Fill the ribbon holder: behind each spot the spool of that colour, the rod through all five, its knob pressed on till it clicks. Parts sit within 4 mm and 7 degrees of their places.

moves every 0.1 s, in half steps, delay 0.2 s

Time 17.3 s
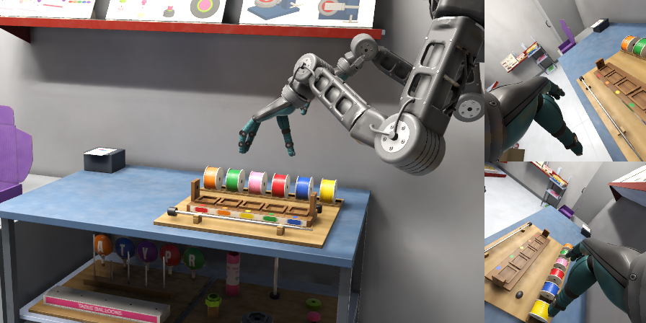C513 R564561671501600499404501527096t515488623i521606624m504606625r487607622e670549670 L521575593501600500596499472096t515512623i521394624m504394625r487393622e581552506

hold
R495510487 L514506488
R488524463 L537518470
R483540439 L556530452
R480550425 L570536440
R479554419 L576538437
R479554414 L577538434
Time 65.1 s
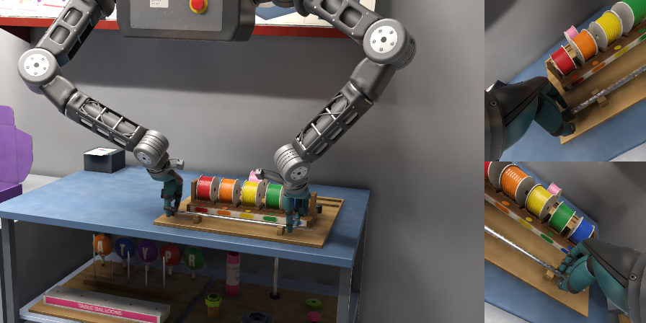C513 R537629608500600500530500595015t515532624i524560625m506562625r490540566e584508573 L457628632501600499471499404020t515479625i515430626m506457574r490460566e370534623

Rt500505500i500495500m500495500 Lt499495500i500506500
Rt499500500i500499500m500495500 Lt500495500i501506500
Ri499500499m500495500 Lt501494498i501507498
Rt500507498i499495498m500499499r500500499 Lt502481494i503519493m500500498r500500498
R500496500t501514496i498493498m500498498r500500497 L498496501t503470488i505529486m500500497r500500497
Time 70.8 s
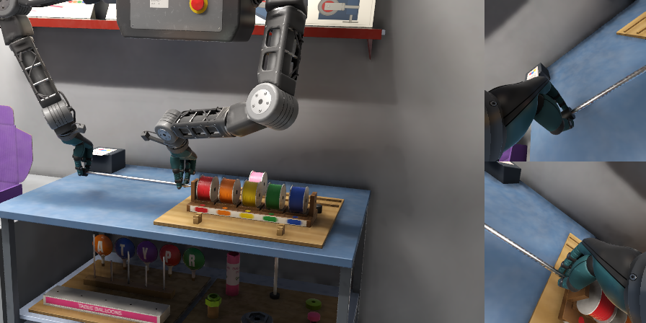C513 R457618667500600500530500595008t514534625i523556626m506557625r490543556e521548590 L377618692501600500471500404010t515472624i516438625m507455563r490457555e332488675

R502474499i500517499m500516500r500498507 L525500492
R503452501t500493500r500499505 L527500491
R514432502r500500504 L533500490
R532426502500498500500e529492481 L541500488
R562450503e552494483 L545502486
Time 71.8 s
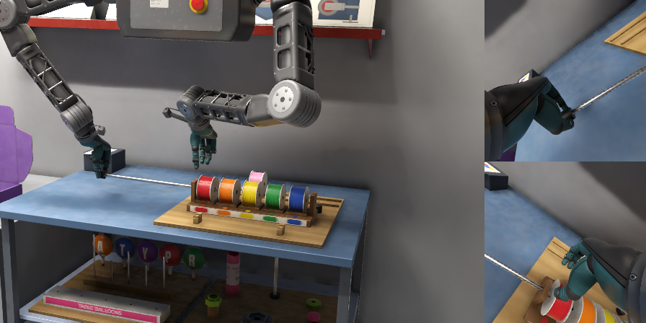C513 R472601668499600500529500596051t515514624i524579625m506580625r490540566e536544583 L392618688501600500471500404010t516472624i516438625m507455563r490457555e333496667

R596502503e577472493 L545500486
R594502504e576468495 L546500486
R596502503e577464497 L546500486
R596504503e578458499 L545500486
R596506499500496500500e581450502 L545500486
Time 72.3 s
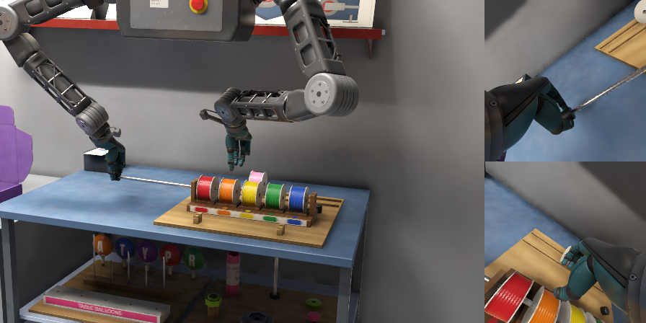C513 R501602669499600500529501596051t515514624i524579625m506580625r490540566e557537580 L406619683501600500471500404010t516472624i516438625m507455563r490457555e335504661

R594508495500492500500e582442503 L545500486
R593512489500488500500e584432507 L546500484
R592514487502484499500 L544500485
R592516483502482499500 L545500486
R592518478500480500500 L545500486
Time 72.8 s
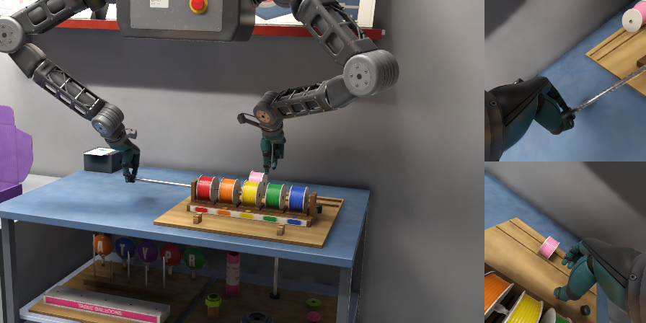C513 R524604668499600500525501597051t515514624i524579625m506580625r490540566e579523581 L417619680501600500471500404010t516472624i516438625m507455563r490457555e340513655

R592518478500478500500 L545500486
R590522479500478500500 L545500486
R582532481500478500500 L545500486e526532485
R572544482500482500500 L546500486e527532487
R546552488500490500500 L545500486
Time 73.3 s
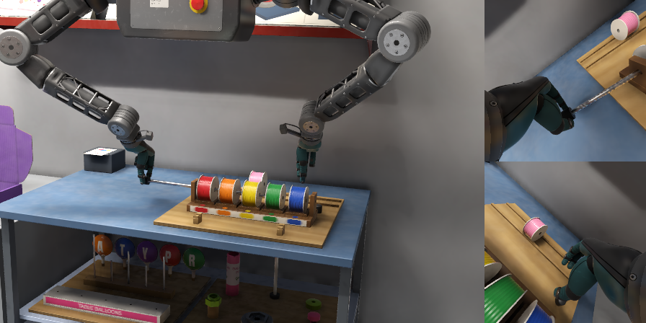C513 R549609663499600500507500600051t515514624i524579625m506580625r490540566e596502585 L430619676501600500471500404010t516472624i516438625m507455563r490457555e346521649

R519554493500496500500 L542500486
R502534499 L523500493
R501510502499500498500 L508500498
hold
hold
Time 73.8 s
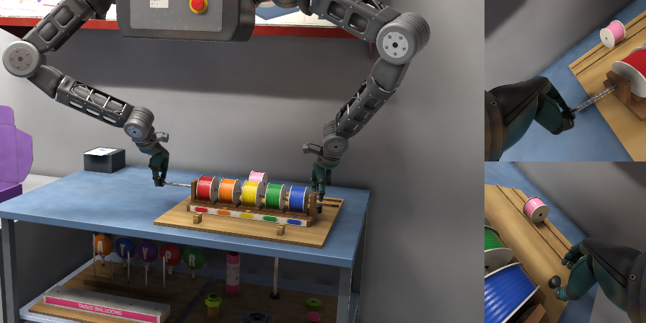C513 R562621659499600500496500600051t515514624i524579625m506580625r490540566e595505585 L442619672501600500471500404010t516472624i516438625m507455563r490457555e352528645

hold
R498500501
R497512499t500513500i500488500m500488500 L509500496
R496530497 L529504490
R498542496t500512500i500488500m500488500 L546506484
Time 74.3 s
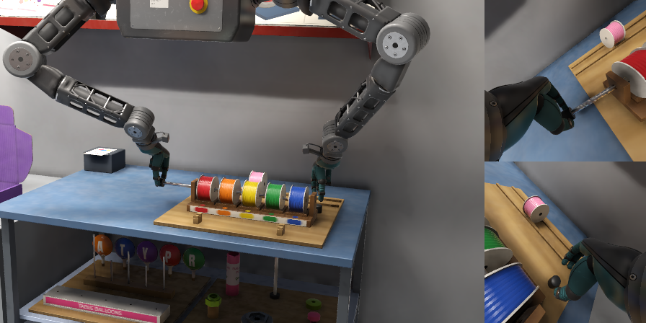C513 R562621660500600500495500600051t515514624i524579625m506580625r490540566e595505585 L442619672501600500471500404010t516472624i516438625m507455563r490457555e352528645

R502544499t500501500i500498500m500499500 L553502485
R500534500t500508498i500496499m500496498r500500499 L551500486
R500516500t500503500i500495500m500495500r500500501 L551500486e538528487
Rt500503500i500496500m500496500 L552502483e541526488
Rt500502500i499500500m500499500r500500501 L550502484e542524486
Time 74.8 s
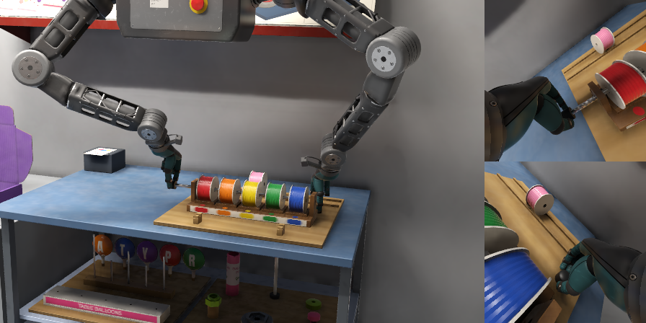C513 R561631659500600500495500600024t515528624i524566625m506567625r490540566e589513584 L453619669501600500471500404010t516472624i516438625m507455563r490457555e361535640

R499502498t501516495i499495498m500495497r500500497 L542500486498500501500e536518486
Rt502520493i499493497m500493496 L527502491e525512492
Rt502518494r500500497 L515502495
Ri499491498m500491497r500500497
Rt501517495i498490498m499490497r500500497
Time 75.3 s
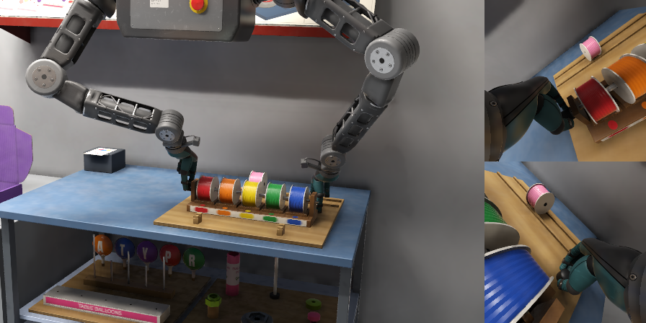C513 R562632659500600500495500600018t515532623i524564625m506565624r490540564e589513584 L465619665500600499471499404010t516472624i516438625m507455563r490457555e370540637

Rt501518494i498490497r500500497
Ri498491497r500501497
Rt501517495m500492497r500501497
Rt501516495i499492498r500501497
R504500498t501515495r500501498
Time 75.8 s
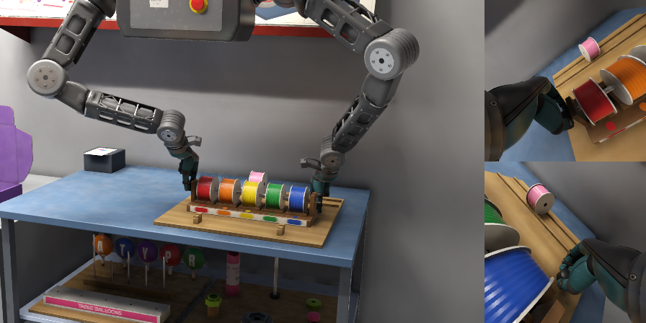C513 R561632659500600500495500600017t515532624i524563625m505564625r490541560e589513584 L465619665500600499471499404010t516472624i516438625m507455563r490457555e371540637

Ri499493498m501493497
Rt501514496r500501499
Rr500501499
Rt500513496
R502496499i499494498m499493498
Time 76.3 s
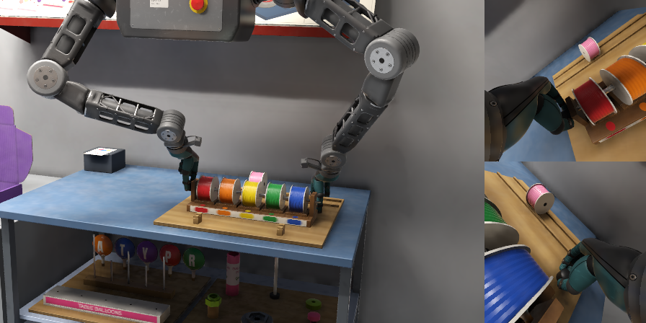C513 R562632659500600500495500600018t515532624i524563625m506564625r490542556e589513584 L465619665500600499471499404010t516472624i516438625m507455563r490457555e371540637

R505476497498502505500
R509454496497506513500e536450509
R519454493497510521500
R523470488496512531500
R522482487495514534500
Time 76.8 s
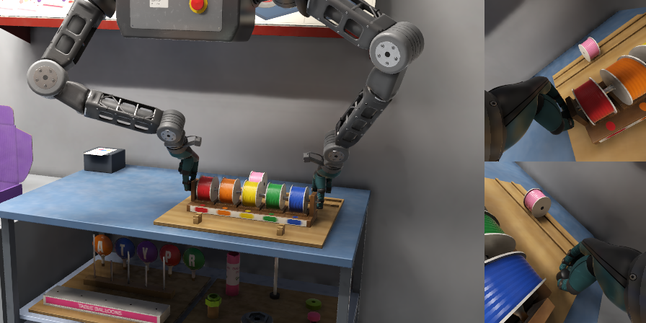C513 R563626659495600499498501600018t515531624i524563625m505564625r490543556e593508584 L465619665500600499471499404010t516472624i516438625m507455563r490457555e371540637

R525486487495516534500
R524488486493516535500
R524490486493514535500
R524492486495514534500
R521494483495516534500
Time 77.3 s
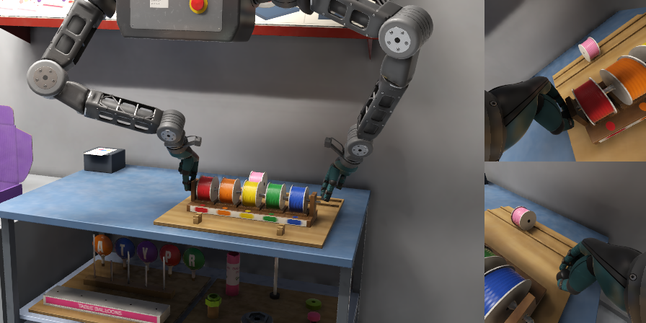C513 R568621655465594497510507599018t515531624i524563625m505564625r490543556e596500583 L465619665500600499471499404010t516472624i516438625m507455563r490457555e371540637

R518496482495516534500
R516498483495516534500
R515500481495514534500
R512500480495514534500
R510502479494516532500 Lt503467487
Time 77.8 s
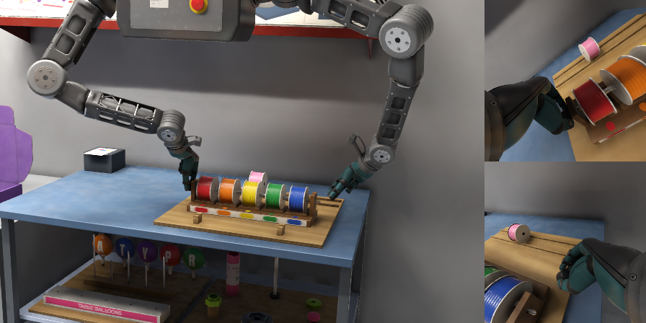C513 R572619651439579499520516597018t515531624i524563625m505564625r490543556e596501583 L465619665500600499471499404010t516472624i516438625m507455563r490457555e371540637

R506506477494516532500
R504508476495514534500
R501508475495516534500
R499508476495516534500
R496510475495516534500
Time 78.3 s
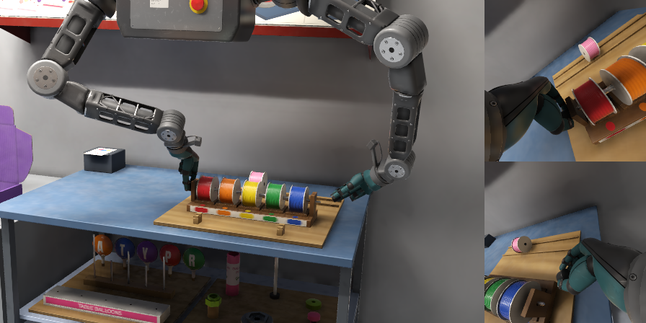C513 R573618645416554507526530592018t515531624i524563625m505564625r490543556e593507584 L465619665500600499471499404010t515472624i516438625m507455563r490457555e371540637

R496510475495516534500
R495510473495514534500
R491510473494514532500
R486510471494516532500
R483508471495516534500
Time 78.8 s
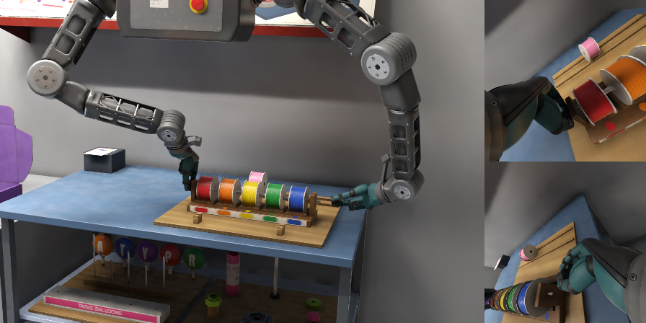C513 R572620640406528517528542586018t515531624i524563625m505564625r490543556e587518585 L465619665500600499471499404010t515472624i516438625m507455563r490457555e371540637

R481506471496514531500
R487504482496508520500
hold
hold
hold
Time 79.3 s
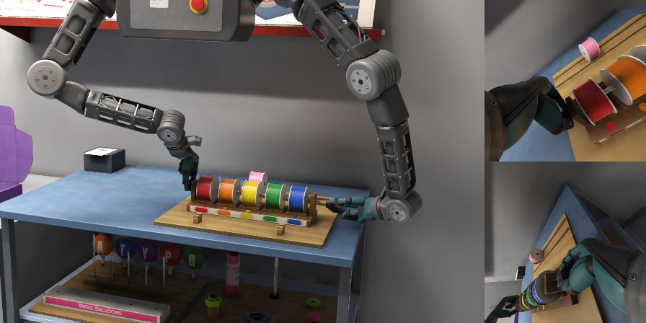C513 R568621633405500530525554580018t515531624i524563625m505564625r490543556e580526587 L465619665500600499471499404010t515472624i516438625m507455563r490457555e371540637

hold
R496500500
R491500500
R489500501
R490500503
R488500504
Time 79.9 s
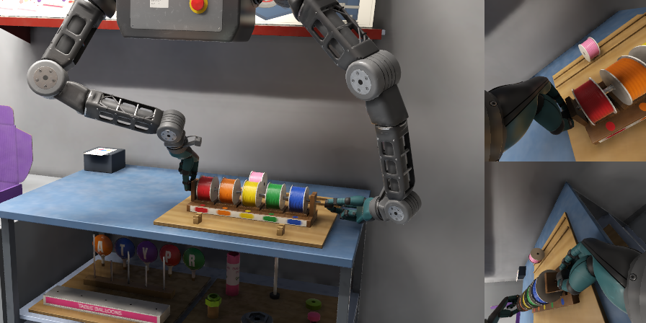C513 R567621633405500530525555580018t515531624i524563625m505564625r490543556e580526586 L465619665500600499471499404010t515472624i516438625m507455563r490457555e371540637

R488500504
R490500503
R490500503
R488500504
R488500504
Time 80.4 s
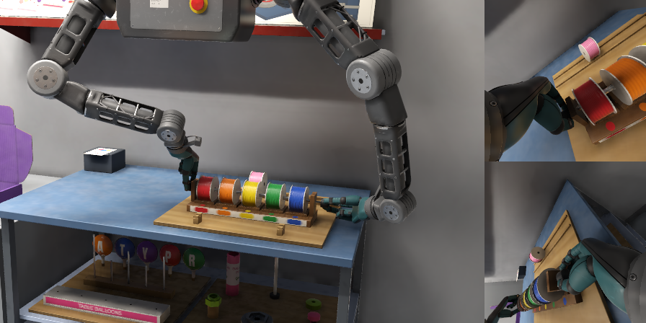C513 R565621634405500530525555580018t515531624i524563625m505564625r490543556e580525585 L465619665500600499471499404010t515472624i516438625m507455563r490457555e371540637

R490500503
R490500503
hold
Rt501512496m501493496
hold
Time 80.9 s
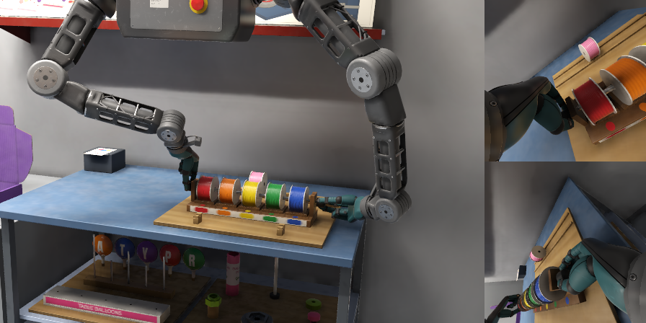C513 R561621635405500530525555580018t515531624i524563625m505564625r490543556e579525584 L465619665500600499471499404010t515472624i516438625m507455563r490457555e371540637

hold
Rt501514496i498493498m500492497
Rt501515495
R497500499
hold
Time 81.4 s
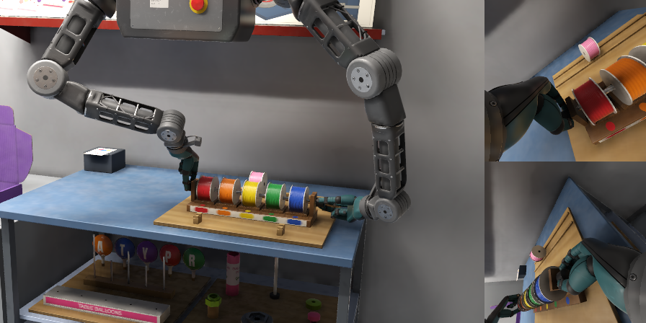C513 R561621635405500530525555580018t515531624i524563625m507564624r490543556e579525584 L465619665500600499471499404010t515472624i516438625m507455563r490457555e371540637

hold
hold
R496500502t502519493i499490497m499490496 L501502497
R492500502t502520493m499489496 L504502498
R490500503t502520493i498490497 L507500496
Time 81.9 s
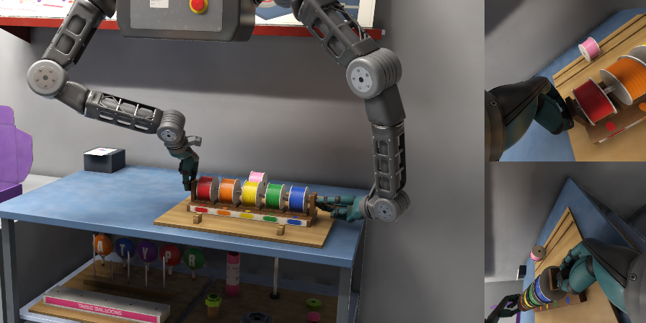C513 R561621635405500530525555580018t515531624i523563625m507564624r490543556e579525584 L465619665500600499471499404010t515472624i516438625m507455563r490457555e371540637

R487500502t502522492i498489496m500488495e492502493 L511500495
R484500504t503525491i498488496m500487495 L514500493
R482500505t503528489i498486495m500485494 L516498492t506468487
R480500505t503530487 L521498492
R476500505 L521498492
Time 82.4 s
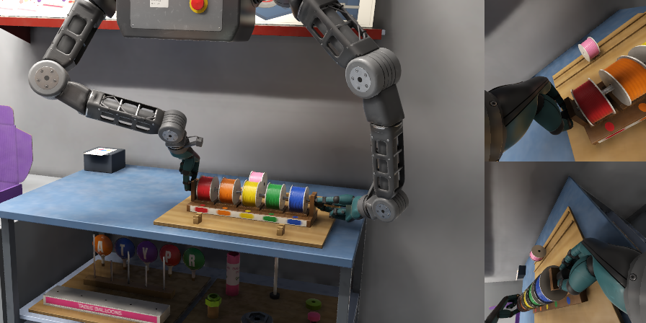C513 R560621635405500530526555580016t515532623i524562625m506564624r490543556e579525583 L466619664499600500471499404010t513472624i515438625m507455563r490457555e372541636

L518496491t507468487
R479500506 L514496493
R484500504 L507498496
R492500502 L498500501
R498500501 L492500502
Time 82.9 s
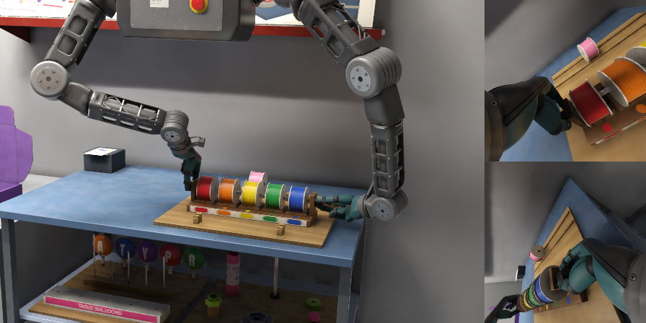C513 R560621635405501530526555580016t515532623i524562624m506564624r490543556e579524583 L467619664499600500472499404010t510471624i515438625m507455563r490457555e373541635

R502500499 L488502504
R502500499 L490502503
Rt503522492i498489497m499488496
Rt503523491i498489496m499488495 L492502502t504467487
Rt503526489i498487495m499486494
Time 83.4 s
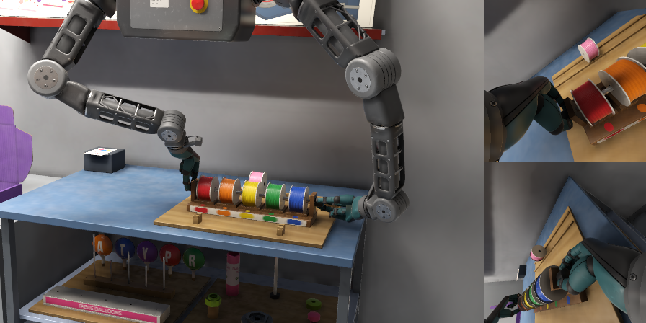C513 R560620635405500530525555580016t515532623i524563625m506564625r490543556e579525583 L466619664501600499471499404010t513472624i516438625m507455563r490457555e371540636

Rt502518494i498491497m500491496 Lt503475491i504525489
Rt501506498i499497499m500497499 L494502501t501491498i501509498
R498502501t500499500i500501500m500501500 Lt500501500i500499500
Rt500497500i500503500m500503500 L494502501t501503500i501497500
R497500499t500496500i500505500m500505500 L496502502t500505500i500496500
Rt500482500i501518500m501518500r500498504 Lt501516500i500483500m500501505r500502504
R504500498t500482500i500517500m501515500r500499505 L498494501t501517500i499479499m500502507r500503506
R525496492t500487500i499511500r500500506 L490472503t501512500i499486499m500502507r500502508
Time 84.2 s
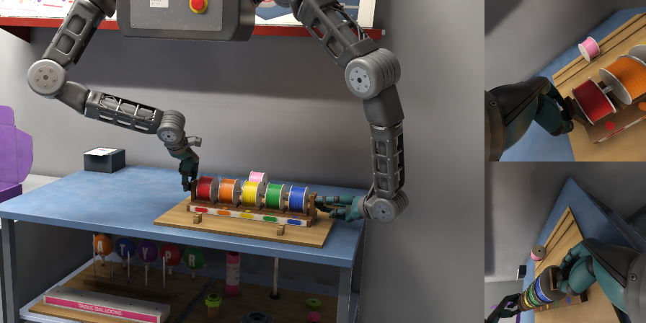C513 R560621635405500530525554580023t515529624i524566625m505567625r490543556e579525583 L465620665500600499471499404015t513475624i516434626m507455563r490457555e371540636

R546488486t500496500m500502500r500499506 L479448506m500500506
R560470481 L467428510t501501500r500500504e452472511
R563452482r500499503 L457418513m500499503e443466515
R553446485 L455426514e446462514
R537452488 L461444511r500500501e457466513
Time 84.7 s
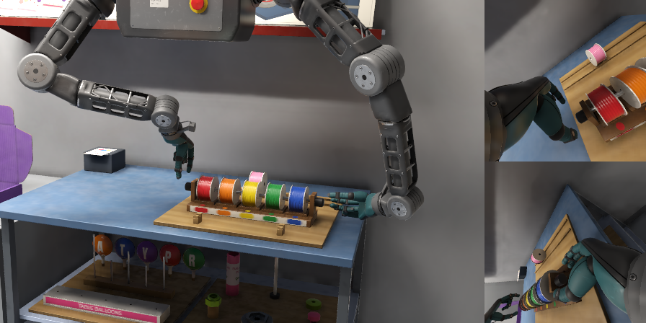C513 R570616632405500530525555580055t515512624i524582625m506582625r490540565e581523584 L460607666501600499471499404040t515491624i515415625m507457573r490460565e365536637

R518472495 L479470506
R506492499 L493490504
hold
hold
hold
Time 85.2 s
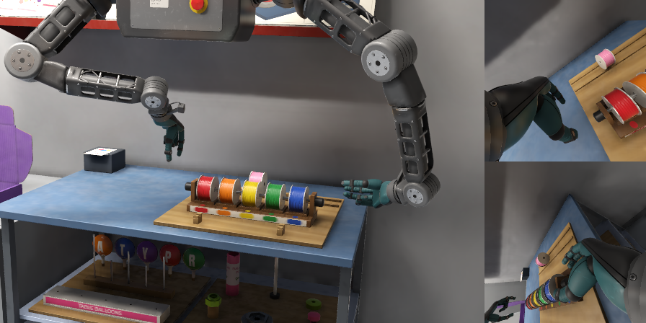C513 R577608630405500530525555580055t515512624i524582625m506582625r490541566e587515582 L453597668500600499471499404040t515491624i515415625m507456574r490460566e355530640

hold
hold
hold
hold
hold
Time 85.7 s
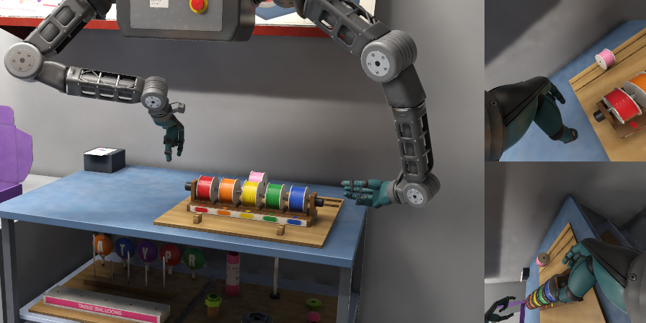C513 R577608630405500530525555580055t515512624i524582625m506582625r490541566e587515582 L453597668500600499471499404040t515491624i515415625m507456574r490460566e355530640

hold
hold
hold
hold
hold
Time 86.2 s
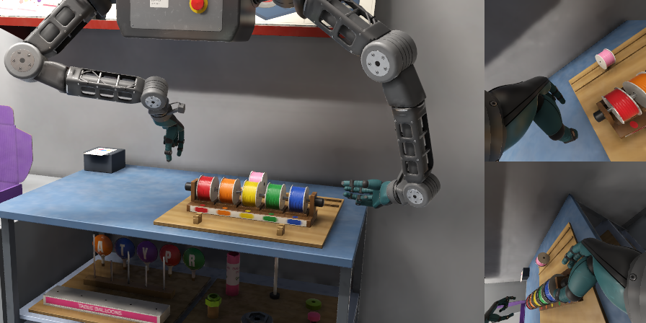C513 R577608630405500530525555580055t515512624i524582625m506582625r490541566e587515582 L453597668500600499471499404040t515491624i515415625m507456574r490460566e355530640

done
